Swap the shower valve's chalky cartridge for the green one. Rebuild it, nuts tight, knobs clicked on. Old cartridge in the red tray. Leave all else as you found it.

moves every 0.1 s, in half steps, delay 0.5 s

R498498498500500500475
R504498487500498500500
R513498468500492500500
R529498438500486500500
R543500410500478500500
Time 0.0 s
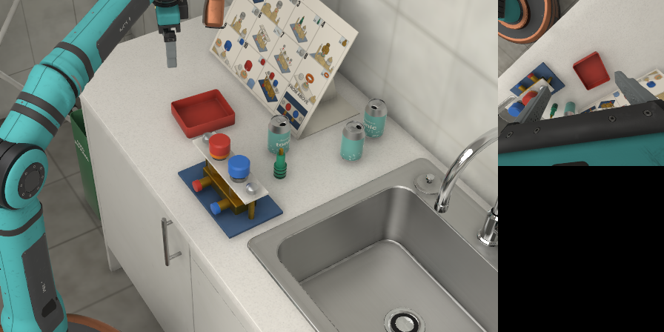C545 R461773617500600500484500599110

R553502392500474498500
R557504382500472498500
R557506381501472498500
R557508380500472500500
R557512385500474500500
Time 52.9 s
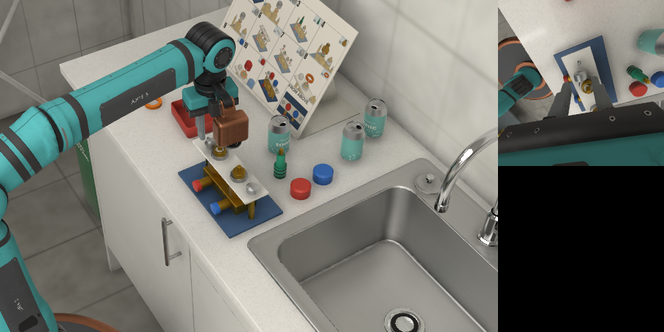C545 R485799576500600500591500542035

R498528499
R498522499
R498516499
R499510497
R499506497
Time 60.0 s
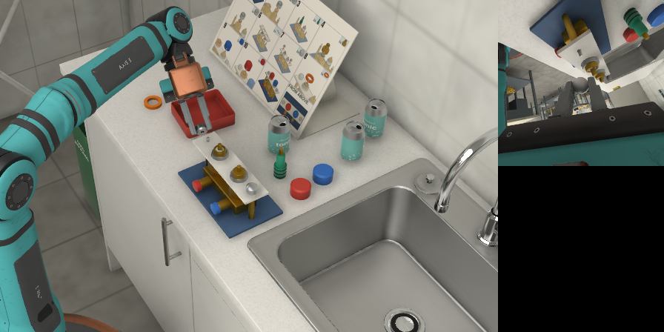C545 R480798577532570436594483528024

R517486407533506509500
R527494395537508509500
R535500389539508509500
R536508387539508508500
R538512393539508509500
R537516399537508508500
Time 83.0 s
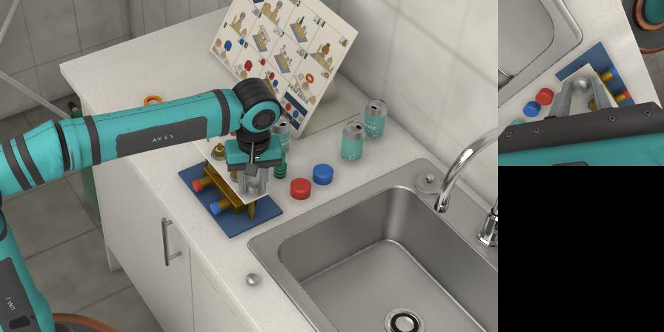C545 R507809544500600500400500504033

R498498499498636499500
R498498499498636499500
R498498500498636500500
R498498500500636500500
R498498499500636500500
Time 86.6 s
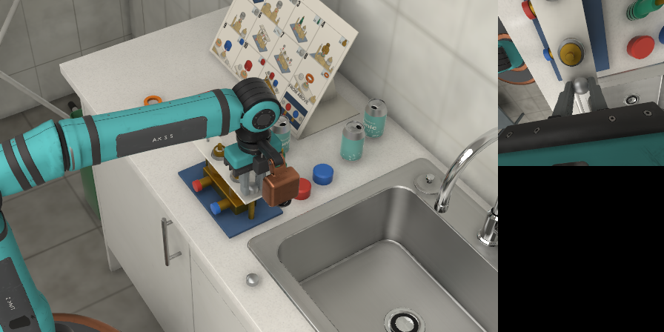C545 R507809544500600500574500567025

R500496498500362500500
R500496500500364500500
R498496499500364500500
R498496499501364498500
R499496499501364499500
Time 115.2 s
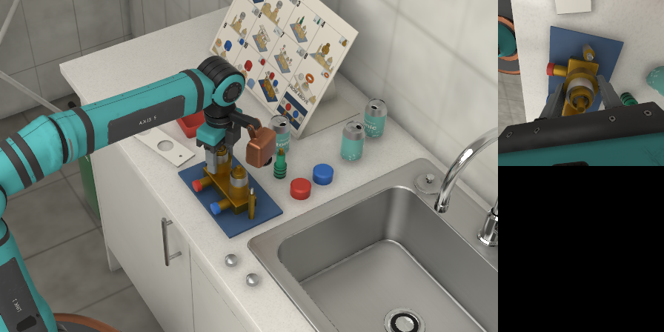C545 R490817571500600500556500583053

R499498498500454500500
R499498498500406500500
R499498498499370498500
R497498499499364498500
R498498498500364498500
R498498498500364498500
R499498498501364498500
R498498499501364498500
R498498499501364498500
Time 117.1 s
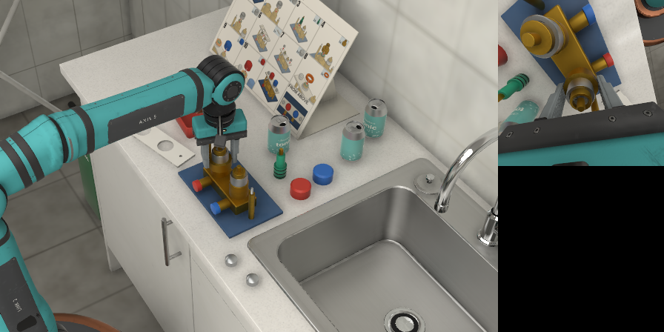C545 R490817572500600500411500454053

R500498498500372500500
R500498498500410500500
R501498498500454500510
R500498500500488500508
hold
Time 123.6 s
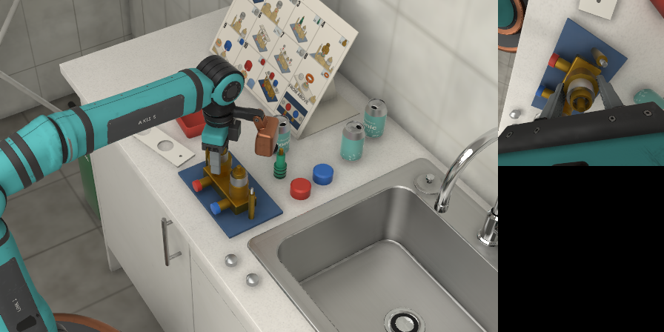C545 R489817571500600500505500600053

R500494500500364500500
R500494500500364500500
R500494500500364500500
R500494500500364500500
R500494500500364500500
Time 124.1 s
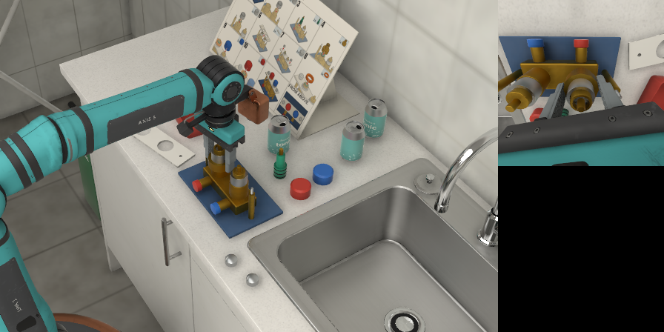C545 R490817571500600500416500554053

R500494500500364500500
R498494499500362500500
R499494499500362500500
R497496499500364500500
R497496499500364500500
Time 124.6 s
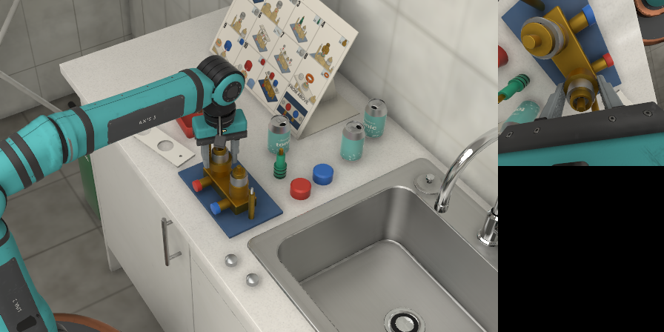C545 R490816571500600500411500454053

R498496500500372500500
R498494498500410500500
R499492498
hold
R498494499
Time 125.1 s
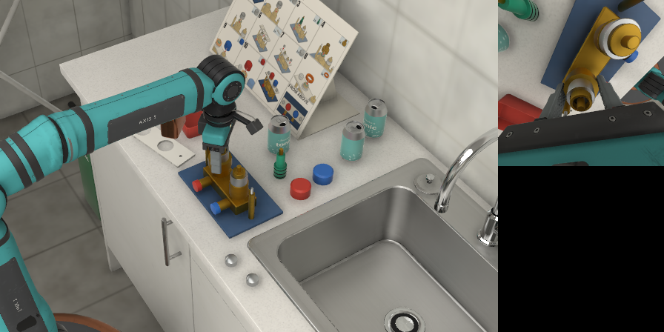C545 R490816571500600500496500400053

hold
hold
R498484499
R499468497
R499446497
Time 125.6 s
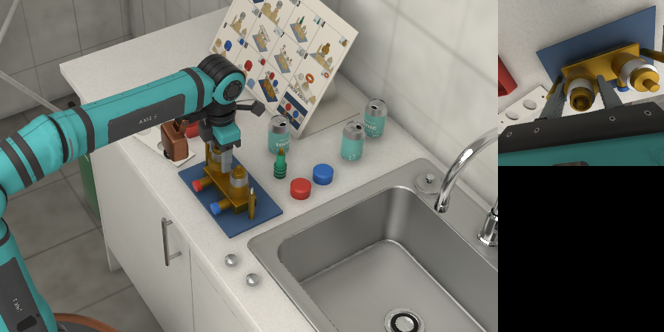C545 R490816571500600500544500410053

R499430497
R498420499501498498500
R498422504500500500500
R508436524500508500500
R520458550500518500500
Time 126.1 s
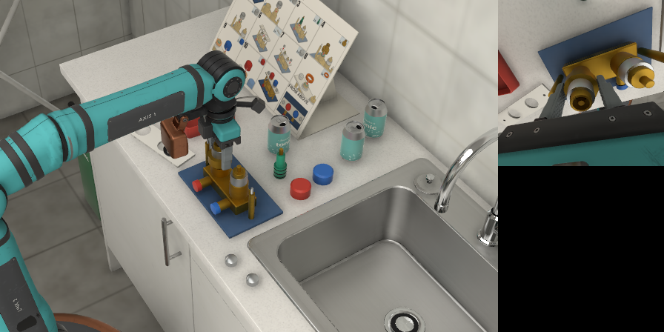C545 R490812571500600500544500410053

R534502576500526500500
R539544589500528500500
R541578593500530500500
R537594591501530498500
R534600585502530499500
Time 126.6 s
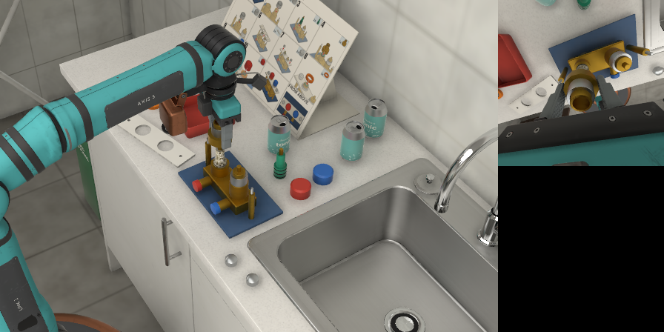C545 R491797575500600500540500408053

R532600575502530499500
R527590560502526500500
R518580543502522500500
R510560523
R501542508
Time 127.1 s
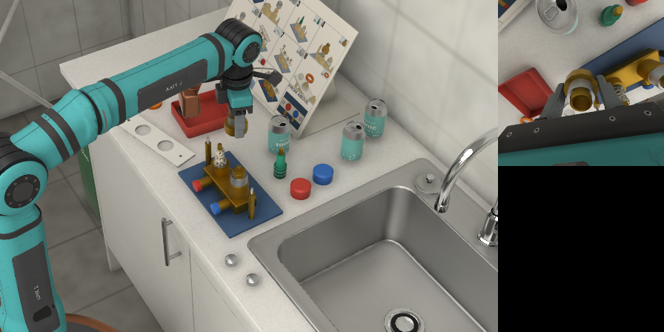C545 R500812595500600499518499402053

R498526500
R498518498
hold
R500502498500500500511
hold
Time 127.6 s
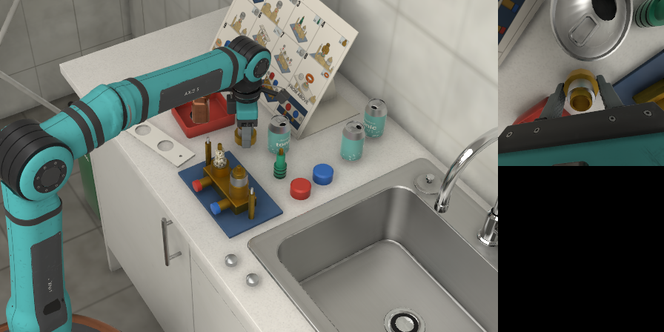C545 R504829605500600500504500400053

hold
hold
hold
R498498498
hold
hold
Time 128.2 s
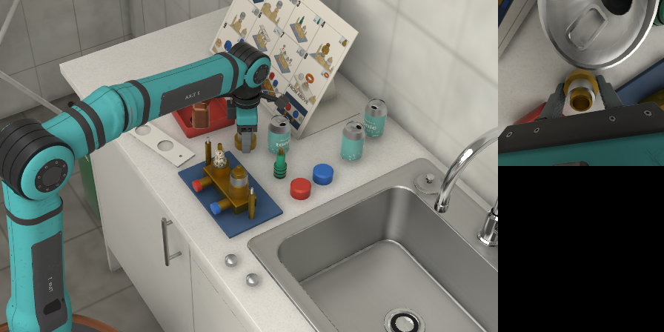C545 R504832605500600500504500400053

R498476498
R498452498
R498426498
R498416496
R494404490
R491394480
R480388455
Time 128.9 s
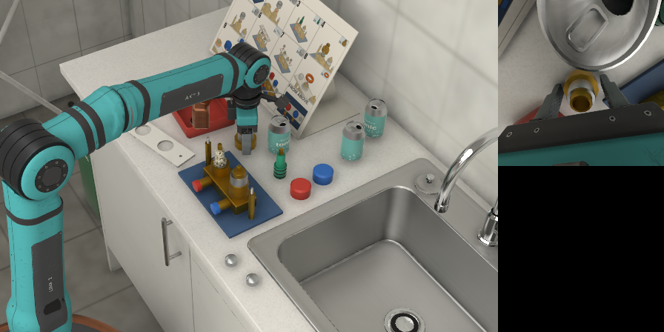C545 R504831605500600500504500400064

R469394431500500500474
R456414404
R449436390
R447464384
R451486390498502500500
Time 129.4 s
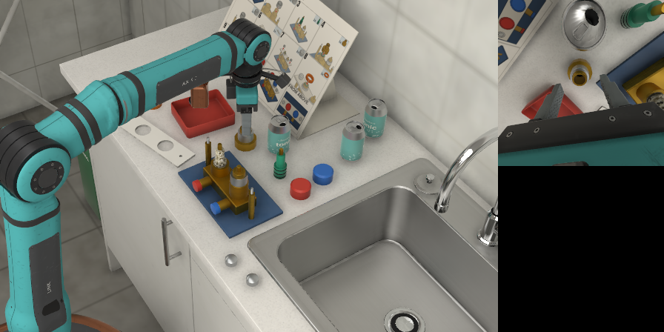C545 R503811603500600500504500400064

R462508412
R475518441
R487516469
hold
hold
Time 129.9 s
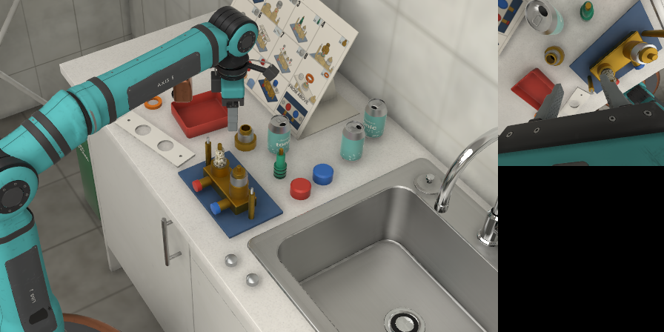C545 R494796582500600501504501400053

hold
R496510498
R496522498
R496542498
R498552498
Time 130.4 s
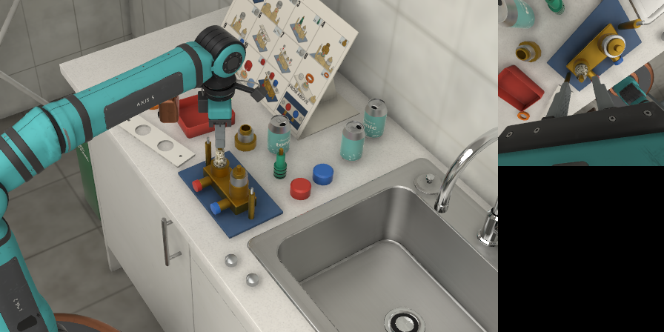C545 R490799572500600500504500400038

R498552498
R498542498
R498528498
R498518498
hold
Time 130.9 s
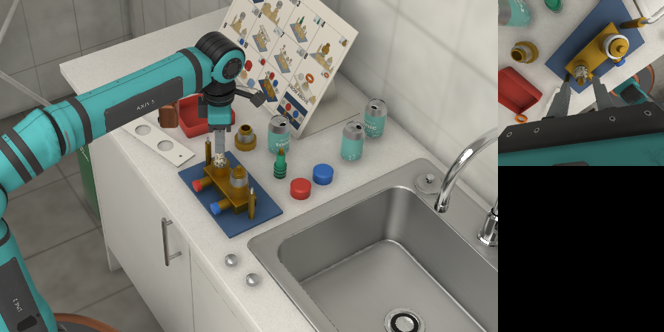C545 R490805571500600500504500400038

hold
hold
R498498500500500498471
hold
hold
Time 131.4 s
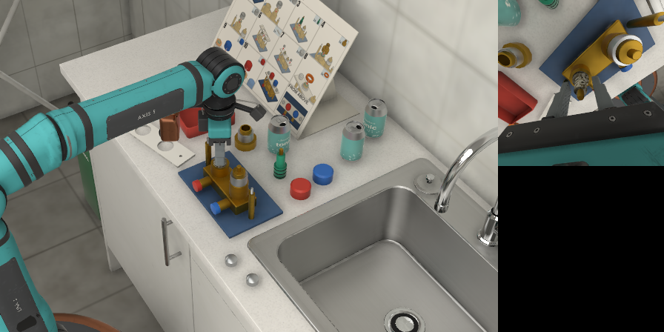C545 R490812571500600500504500400038

hold
hold
hold
R500492498
R500486498
R498474498
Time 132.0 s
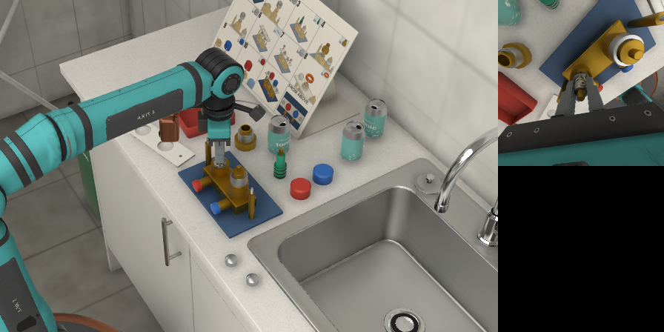C545 R490812571501600500504500400019

R498466498
R498458498
R498456498
R498466498
hold
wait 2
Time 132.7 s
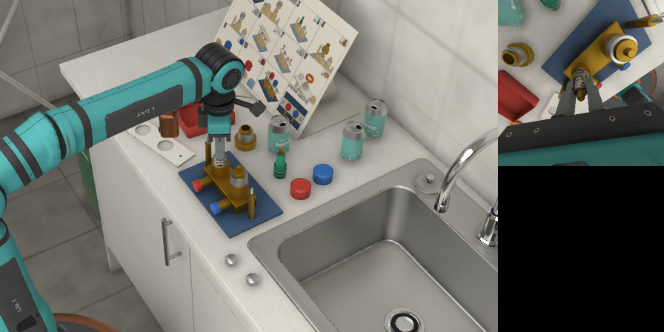C545 R490807571501600500504500400019

R505490522502506500500
R512482548502512500500
R513482588500522502500
R507490616500530502500
R494498636500534500500
R481504642502534500500
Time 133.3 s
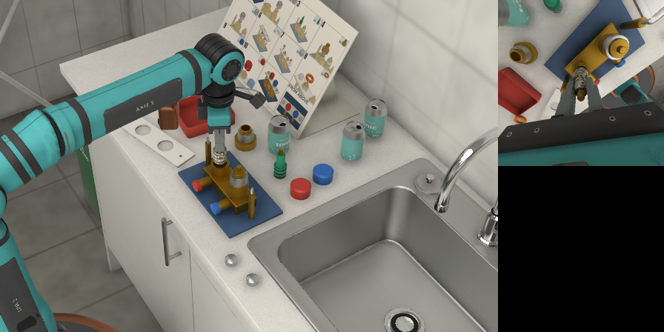C545 R490803571501600500503500400019

R469508641502534500500
R461512638502536500500
R453518629502534500500
R449522614502532499500
R451524586503524501500
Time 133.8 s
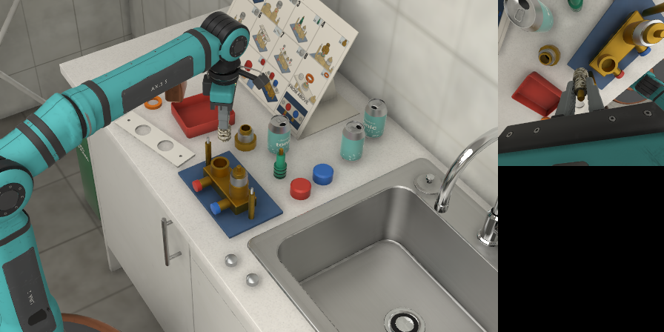C545 R491801593500600499484499401019

R459524556503518501500
R474516525503510501500
hold
R496500500
hold
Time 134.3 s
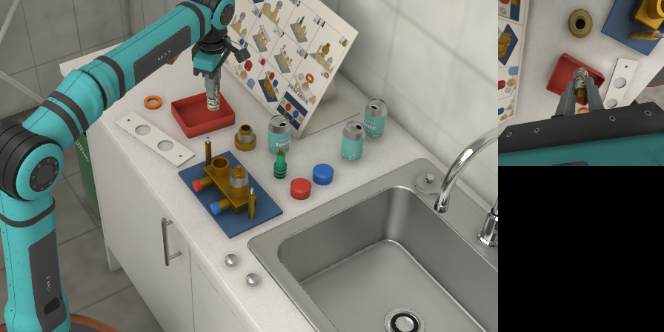C545 R483805622501600499459499409019

hold
R498508496
R498520496
R498538496
R499550498
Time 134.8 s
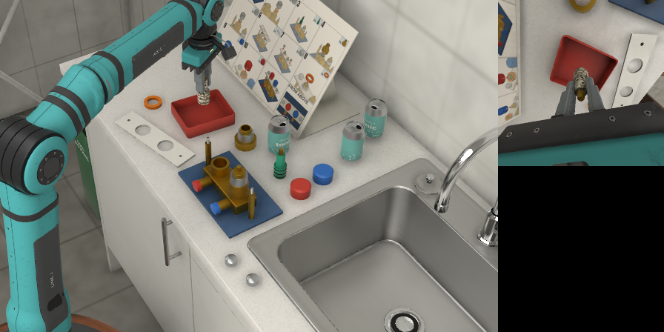C545 R479808628500600500454500411019

R499550498
R499542498
R498526496
R498516496
hold
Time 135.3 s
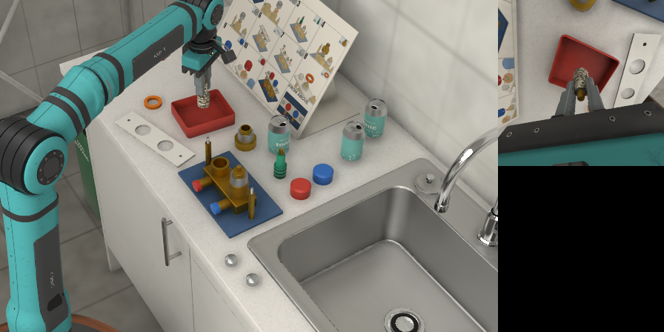C545 R478813628500600500454500411019

R497502499500500500526
hold
hold
hold
hold
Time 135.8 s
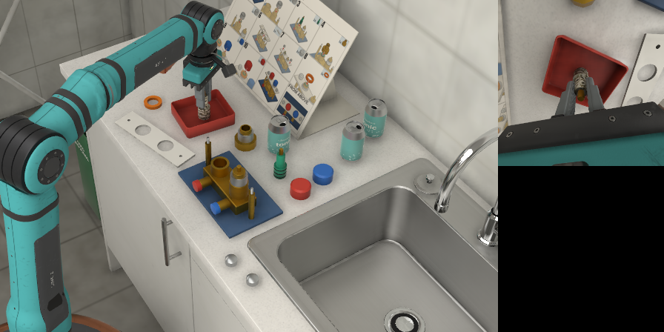C545 R479821627500600500454500411019

hold
R498478496
R498458496
R499438498
R503430494500500500505
R526436468500492500500
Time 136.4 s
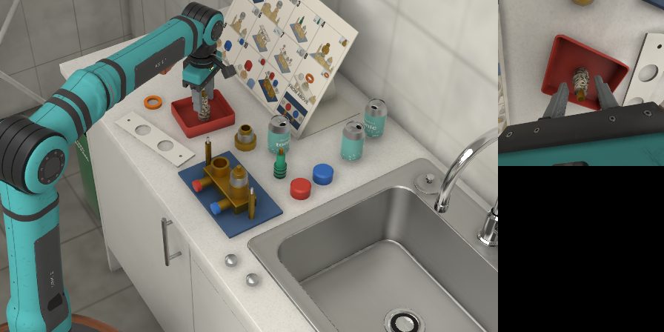C545 R478821628500600500454500411045

R555442437500482500500
R583456406500472500500
R596466393500468500500
R600476387499468498500
R604480385499468498500
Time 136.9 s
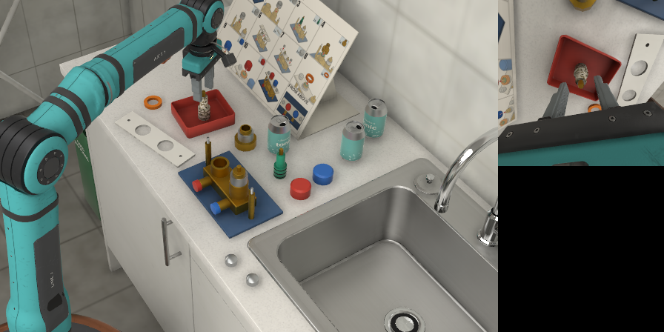C545 R479810627500600500455500411050

R604486386499468498500
R603494384500466498500
R601504389498468498500
R592514396498470498500
R573526419498476498500
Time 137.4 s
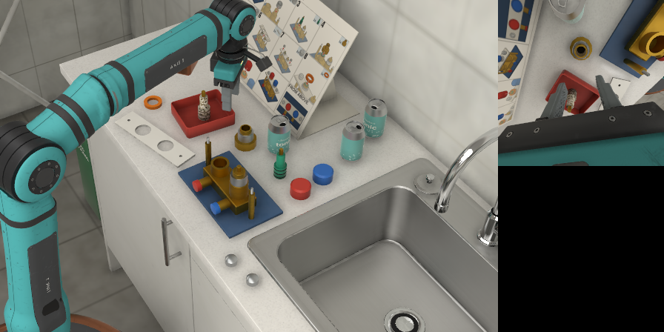C545 R500803605500600501476501403050

R548532444498482498500
R522524470
R508512486
hold
hold
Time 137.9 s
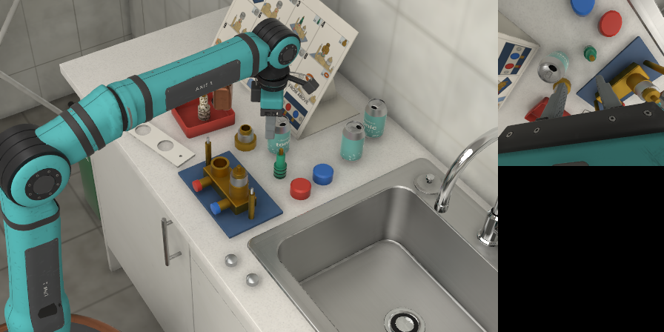C545 R521805582499600501499501400050

hold
R498508498500500500488
R498522498
R498544498
R498556498
R498556498
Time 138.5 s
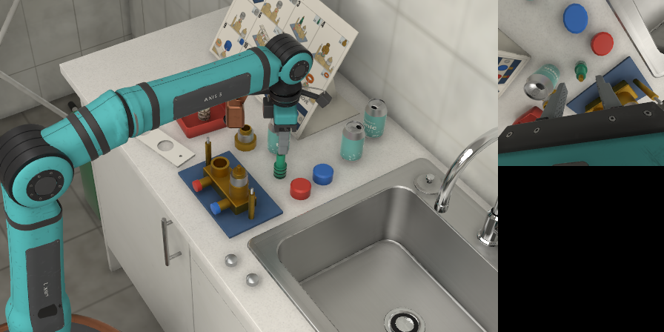C545 R524808578500600500504500400050

R498544498
R498528498
R498518498
R498508498
hold
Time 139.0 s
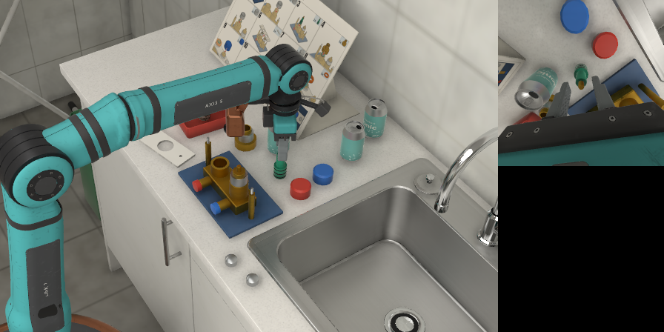C545 R524817578500600500504500400038

hold
R498498498502500500471
hold
hold
hold
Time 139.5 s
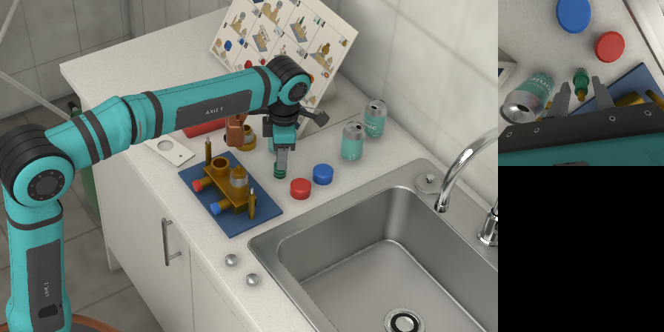C545 R524822578500600500504500400038

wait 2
R498484498
R494466498
R468440491
R434422486
R399412476
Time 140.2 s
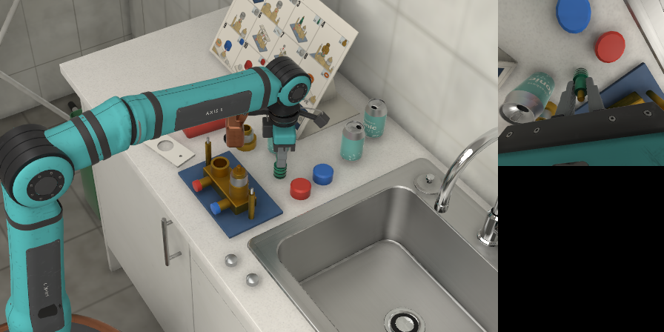C545 R524822578500600500504500400019

R381414474
R373428471
R375446473
R399478478
R430504485
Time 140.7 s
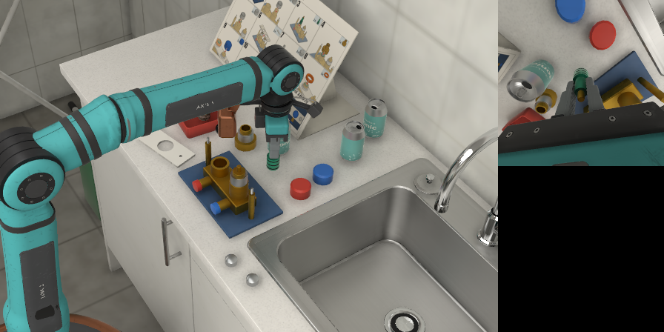C545 R515810577500600500504500400019

R464516491
hold
hold
hold
R498506500
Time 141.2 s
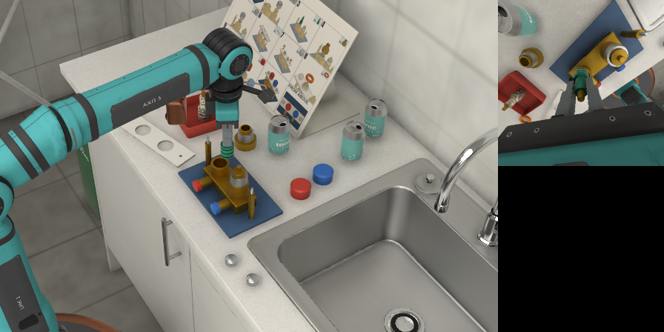C545 R491801572500600501504501400019

R498516500
R498528500
R500530500
R498532500
R498532500
R498526498
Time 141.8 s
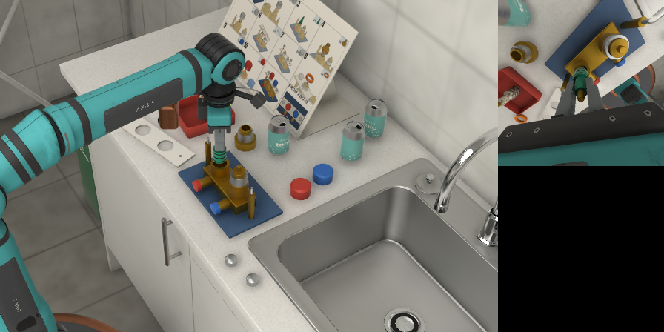C545 R489804571500600500504500400019

R498518498
R498510498
hold
hold
R498502498498500500519
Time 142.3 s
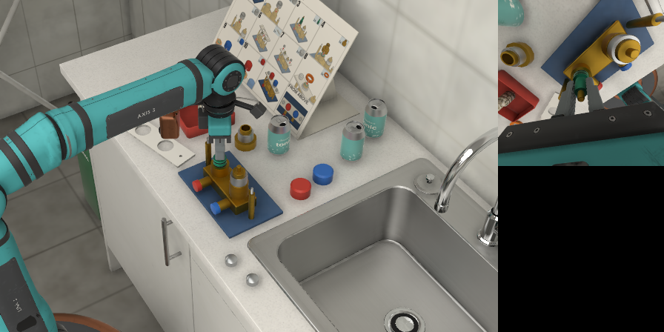C545 R490811572500600500504500400019

hold
hold
hold
R498494500
R498478500
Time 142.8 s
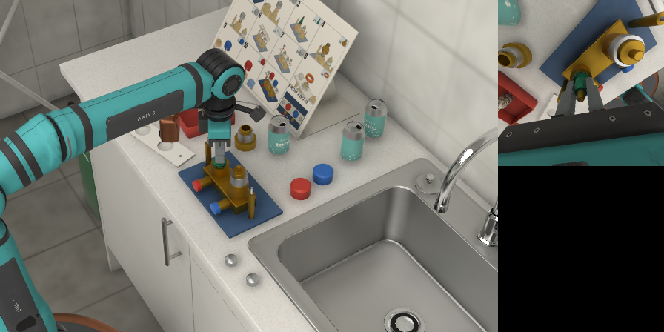C545 R490812571500600500504500400033

R498458500
R498438498
R500430502500500500526
R509428520
R518436543
R531470573
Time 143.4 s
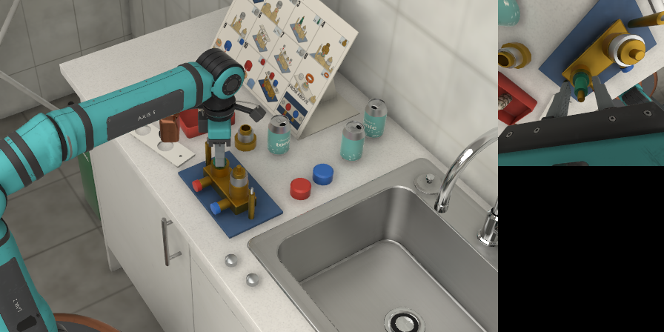C545 R490811572500600500504500400038

R540508596
R544546608
R544564606
R539570593
R533570577
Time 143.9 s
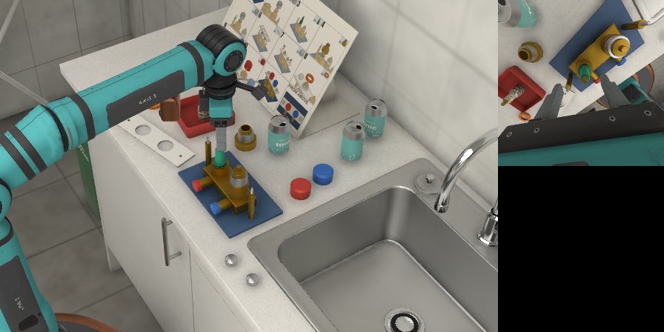C545 R492797576500600500504500400064

R524562555
R515548535
R505528516
hold
R498500500502498500500
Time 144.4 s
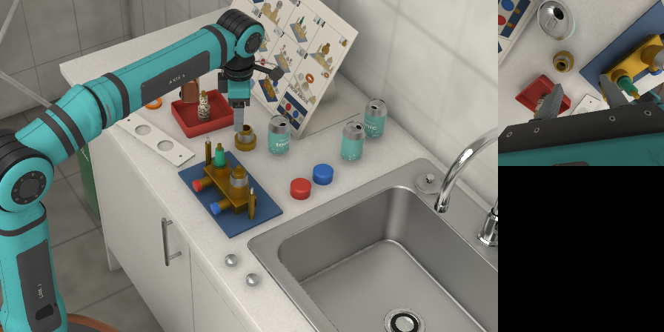C545 R501808598500600499503499400064

hold
hold
R500506498
R500516496
R500532496
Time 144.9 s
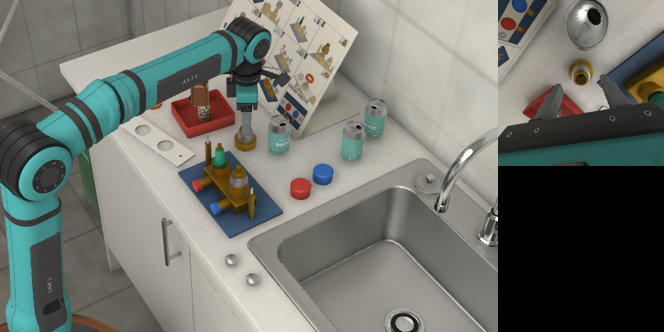C545 R504816605500600499504499400064

R498542498
R498552498
R498556498
R498546498
R498534498
